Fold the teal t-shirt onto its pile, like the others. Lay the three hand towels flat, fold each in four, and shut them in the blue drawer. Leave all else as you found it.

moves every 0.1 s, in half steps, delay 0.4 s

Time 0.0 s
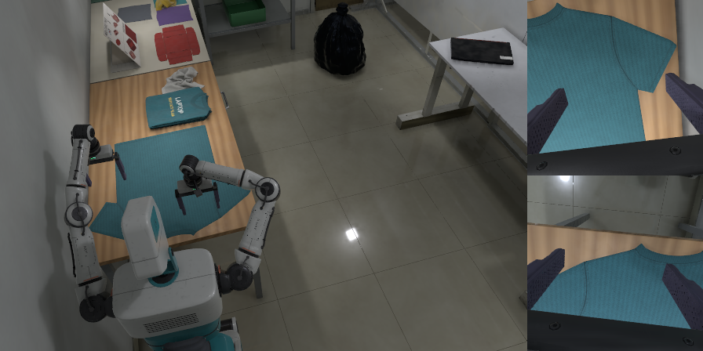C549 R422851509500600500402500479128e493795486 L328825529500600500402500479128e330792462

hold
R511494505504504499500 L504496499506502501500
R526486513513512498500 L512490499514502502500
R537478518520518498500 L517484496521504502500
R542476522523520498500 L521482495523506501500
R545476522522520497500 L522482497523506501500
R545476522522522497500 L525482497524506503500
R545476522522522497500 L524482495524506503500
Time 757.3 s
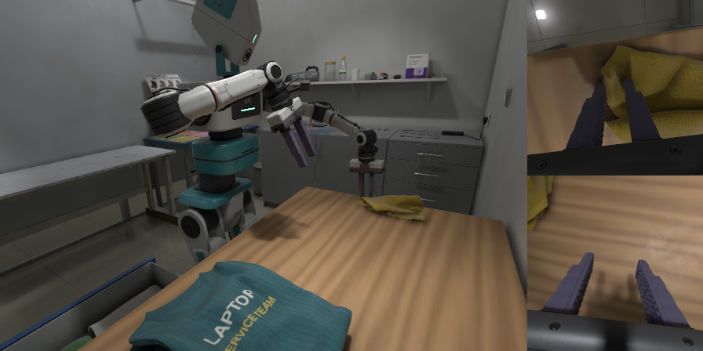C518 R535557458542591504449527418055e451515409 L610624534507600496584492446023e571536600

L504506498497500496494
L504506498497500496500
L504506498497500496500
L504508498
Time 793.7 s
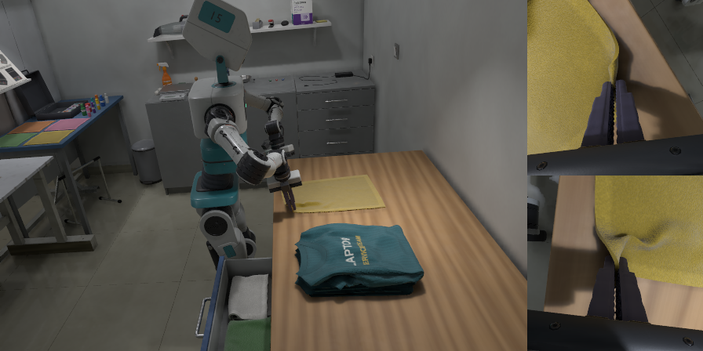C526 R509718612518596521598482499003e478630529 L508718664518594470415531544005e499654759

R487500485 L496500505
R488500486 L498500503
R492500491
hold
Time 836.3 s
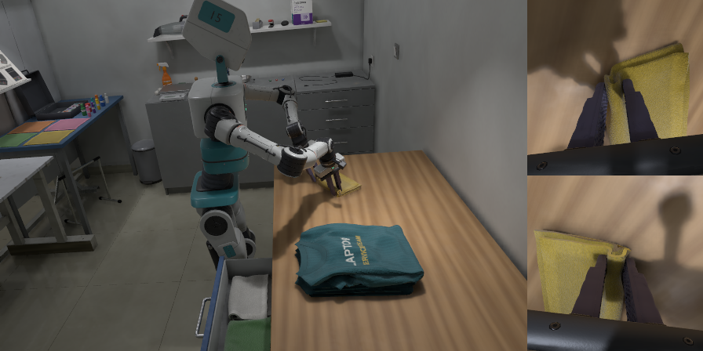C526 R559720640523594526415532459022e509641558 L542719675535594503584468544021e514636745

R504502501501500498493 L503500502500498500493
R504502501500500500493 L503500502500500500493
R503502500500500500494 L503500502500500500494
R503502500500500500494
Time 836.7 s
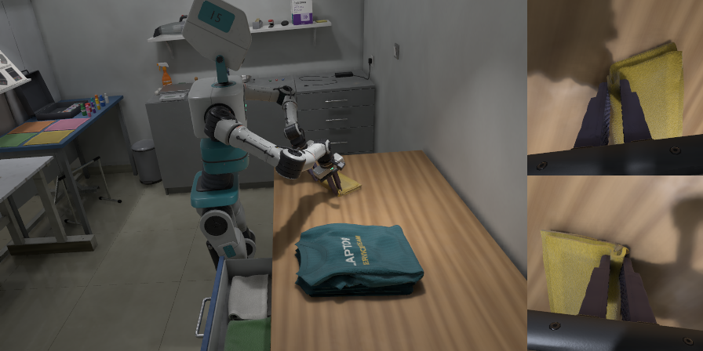C526 R560719641527592528416537460013e508642557 L543719675539592505582463543014e514637744

R503502500500502500494
hold
hold
hold
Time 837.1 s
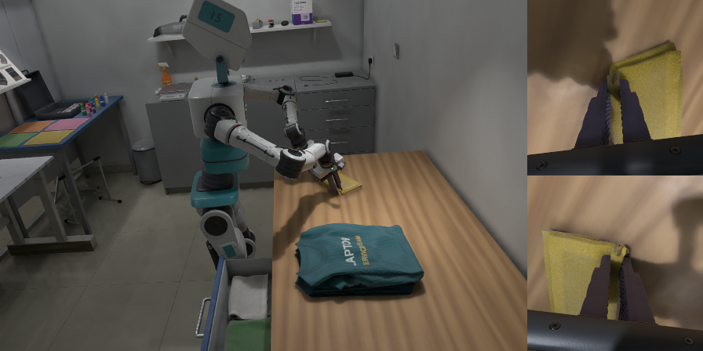C526 R561719641528592529416538460012e508642557 L544719676539592505582463543013e514637745

hold
R506488502e509486504 L506488502
R512472504 L512472507
R515462507499500502500 L514460508
R515456507 L515456507e504468508
R515452507 L514454505
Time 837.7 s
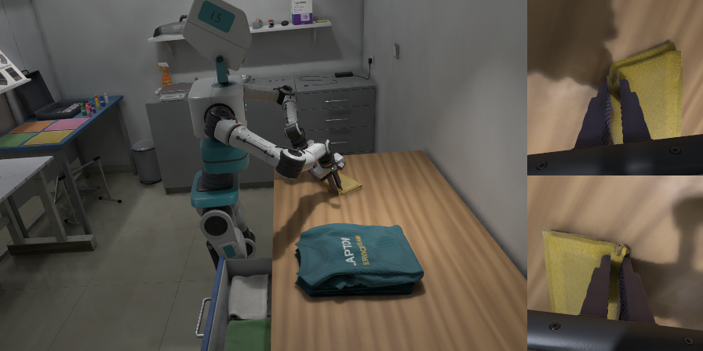C526 R561719642528592529416538461012e508642557 L544719676539592505582463543013e514637745

R515450507 L514450505
R514444508499500502500 L514444508500500503500
R517438508 L517438511
R517432508498500503500 L518432509499500502500
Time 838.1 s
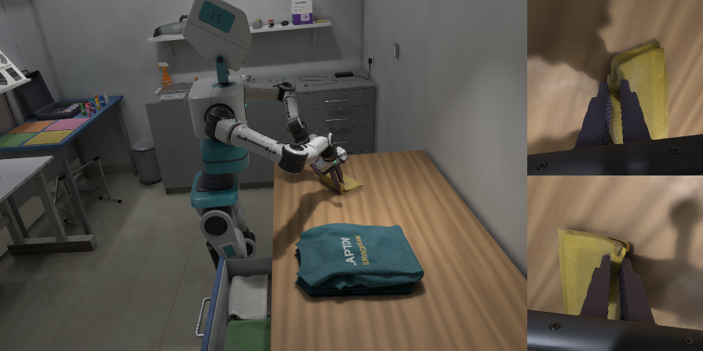C526 R564711643527592528416537461011e510638558 L547711677539592505582463543013e515632747

R517430508 L517428508499500502500
R512428507499500502500 L512430507e500456507
R508432503499498502500 L508434503500498503500
R503438500498494503500 L500436500499494504500
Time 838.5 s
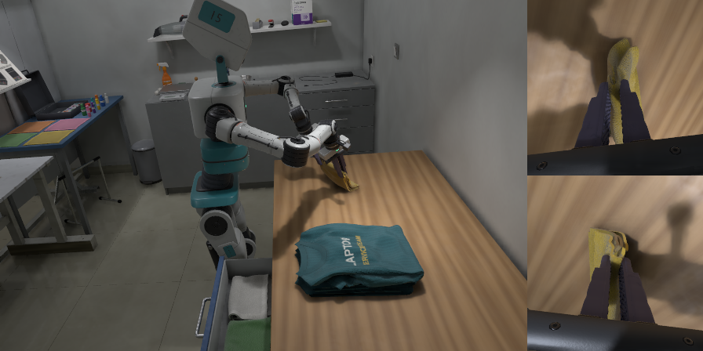C526 R567699644527592528416536461011e513632560 L550699679538592505583464543013e515625749

R497442498499490504500 L492440494498490503500
R489444494500488503500 L481446488499488502500
R484446488499488502500 L473448482499488502500
R479450484499488502500 L465448476499488502500
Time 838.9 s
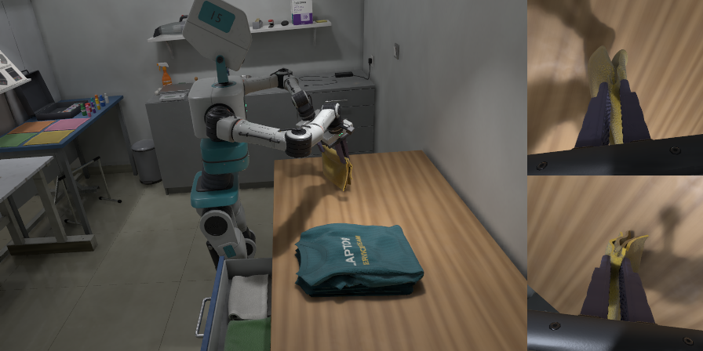C526 R570684646525593527415534460011e516626562 L553684680536593504583466544013e514616751

R473452482499488502500e492472481 L459450471499486502500
R469454478499488502500 L450454467500486503500
R467458477499488502500 L448458465500488503500
R479476484499492502500 L466476479
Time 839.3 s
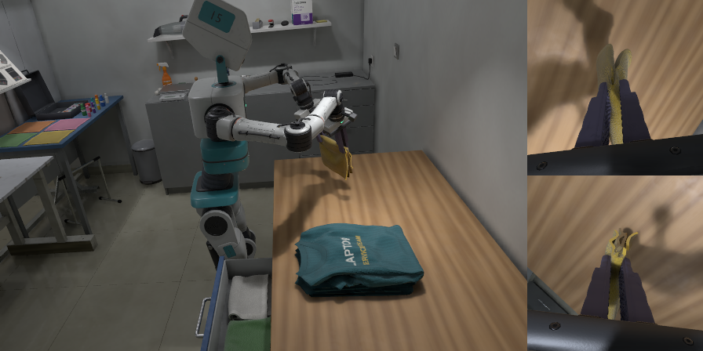C526 R568671644521594528418532452011e516620562 L549671678534594505580468551012e515610748

hold
R502500501
hold
hold
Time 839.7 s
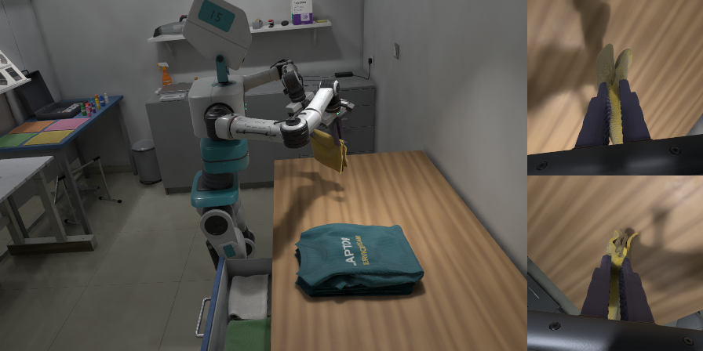C526 R561661640517594529423531445011e513615557 L539661670532594508575469558012e517604740

L500500500498498499500
L500500500 B498500500
B492500500
B482500500
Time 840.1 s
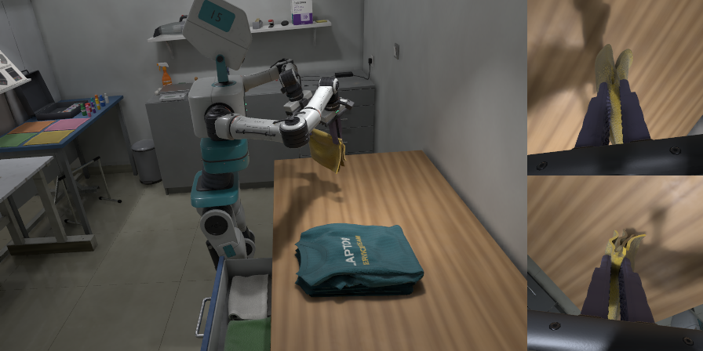C526 R560660639516594529423530444011e513615557 L537660670532594508575469559012e517603739

B471500500
B462500501
B454500501
B447500500
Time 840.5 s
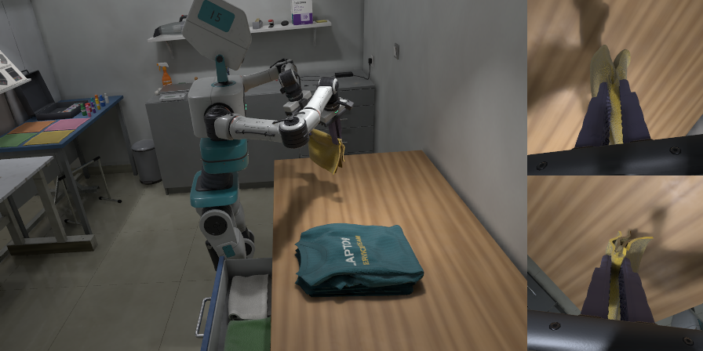C526 R560660639516594529423530444011e511615557 L536660670532594508574470559012e516604739

B441500500
B437500501
B434500501
B433500501
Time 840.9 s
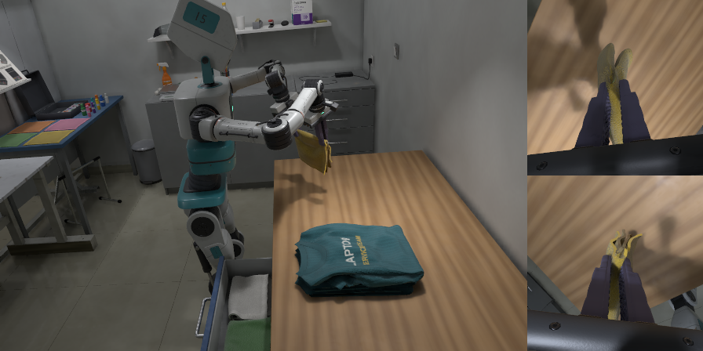C526 R544660639516594529423530444011e496615556 L521660669532594508574469559012e500604739

B434500500
B435500500
B438500501
B443500501
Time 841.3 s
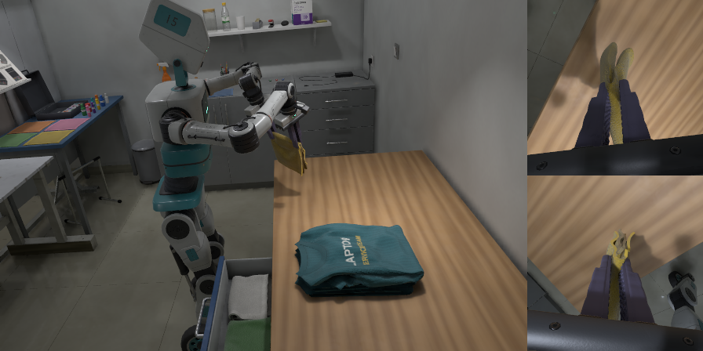C526 R516660638516594529423531444011e469615555 L493660668532594508574469560012e473604738

B450500500
B457500500
B465500501
B474500501
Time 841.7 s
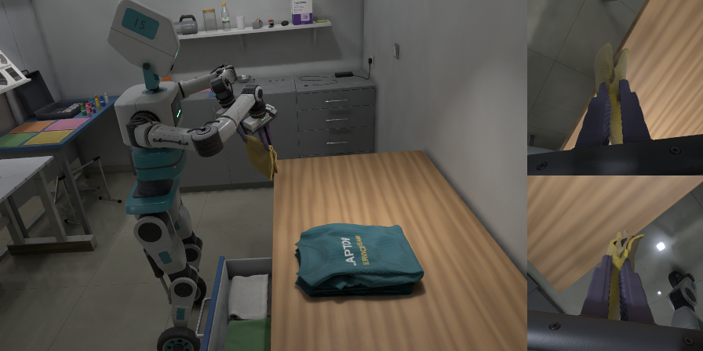C526 R487660637516594529423531443011e440615554 L464660667533594508574469560012e444604737

B484500500
hold
B500500494
B501500483
